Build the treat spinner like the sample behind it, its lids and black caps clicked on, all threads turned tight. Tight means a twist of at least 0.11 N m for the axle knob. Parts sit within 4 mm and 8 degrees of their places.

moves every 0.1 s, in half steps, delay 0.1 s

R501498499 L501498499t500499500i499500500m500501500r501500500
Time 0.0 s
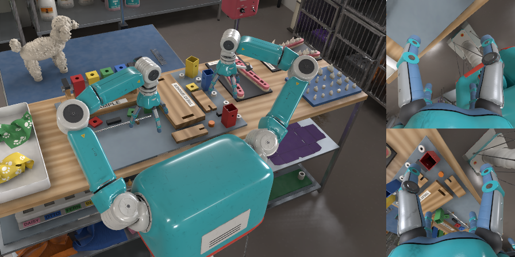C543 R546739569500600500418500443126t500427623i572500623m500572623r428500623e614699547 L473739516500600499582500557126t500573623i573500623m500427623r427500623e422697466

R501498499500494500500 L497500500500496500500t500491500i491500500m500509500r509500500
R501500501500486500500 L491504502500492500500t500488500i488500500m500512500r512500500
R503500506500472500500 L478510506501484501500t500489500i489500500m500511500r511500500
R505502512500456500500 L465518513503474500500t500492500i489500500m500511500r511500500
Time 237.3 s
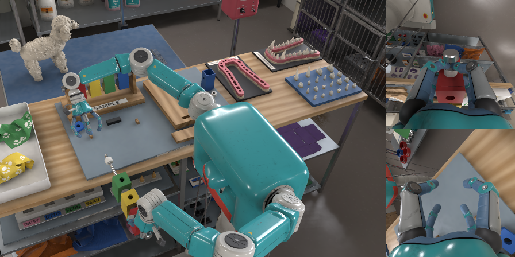C543 R407780539528585456454552572064t500462623i538500623m500539623r461500623e461725586 L478780425485596523477520405036t500510621i510500623m500460622r460500622e538712366

R440534600547464549500 Lt502478485i462508463m509541479r542505477
R445536594546464542500 Lt502478485i462508463m509541479r542505477
R455534576541470533500e500496497 Lt502478485i462508463m509541479r542505477
R468532556531478523500 Lt502478485i462508463m509541479r542505477
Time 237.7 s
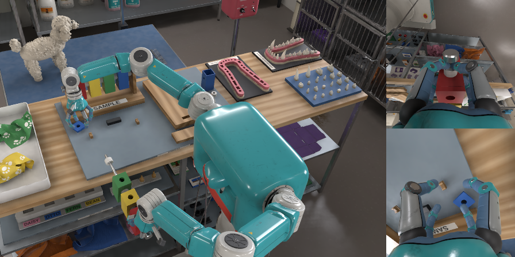C543 R394789559505600492426509566064t500462623i538500623m500539623r461500623e461724586 L478781425486596523477520405036t500510621i510500623m500460622r460500622e538712366

R483522532518488514500 Lt502478485i462508463m509541479r542505477
R495516515508494506500 Lt502478485i462508463m509541479r542505477
R500506506 Lt502478485i462508463m509541479r542505477
Lt502478485i462508463m509541479r542505477
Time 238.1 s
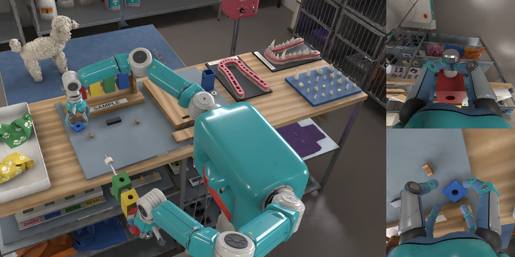C543 R391793564499600501421499562064t500462623i538500623m500539623r461500623e460725586 L478780425485596523477520405036t500510621i510500623m500460622r460500622e538712366

Lt502478485i462508463m509541479r542505477
Lt502478485i462508463m509541479r542505477
Lt502478485i462508463m509541479r542505477
Lt502478485i462508463m509541479r542505477
Lt502478485i462508463m509541479r542505477
R503496500 Lt502478485i462508463m509541479r542505477
Lt502478485i462508463m509541479r542505477
R503496500 Lt502478485i462508463m509541479r542505477
Lt502478485i462508463m509541479r542505477
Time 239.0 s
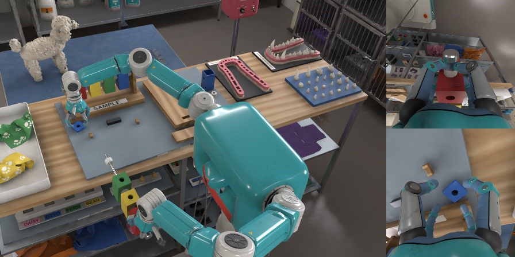C543 R392793564499600500421499562064t500462623i538500623m500539623r461500623e460725586 L478780425485596523477520405036t500510621i510500623m500460622r460500622e538712366

Lt502478485i462508463m509541479r542505477
Lt502478485i462508463m509541479r542505477
Lt502478485i462508463m509541479r542505477
Lt502478485i462508463m509541479r542505477
Lt502478485i462508463m509541479r542505477
Lt502478485i462508463m509541479r542505477
Lt502478485i462508463m509541479r542505477
Lt502478485i462508463m509541479r542505477
Lt502478485i462508463m509541479r542505477
Lt502478485i462508463m509541479r542505477
Lt502478485i462508463m509541479r542505477
Lt502478485i462508463m509541479r542505477
Lt502478485i462508463m509541479r542505477
Lt502478485i462508463m509541479r542505477
Lt502478485i462508463m509541479r542505477
Lt502478485i462508463m509541479r542505477
R496500498500500503500 Lt502478485i462508463m509541479r542505477
R483506494501500513500 Lt502478485i462508463m509541479r542505477
R471514489502500523500 Lt502478485i462508463m509541479r542505477
